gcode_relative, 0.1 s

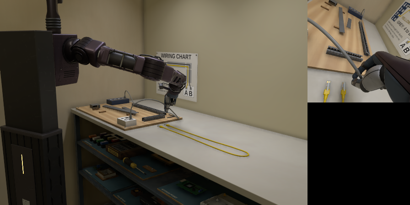R 441 -364 935, -9 10 -99, 78 62 -1, 0, tips 13 34 104, 17 45 105, 6 37 62, -8 34 56, -17 33 50. Base. Camera -934 -1081 1287, 85 49 -20, 50 -87 0

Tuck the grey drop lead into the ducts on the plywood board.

G91 G1 X-3.8 Y13.7 Z4.4 A0.1 B0.0 C1.5 S0.2
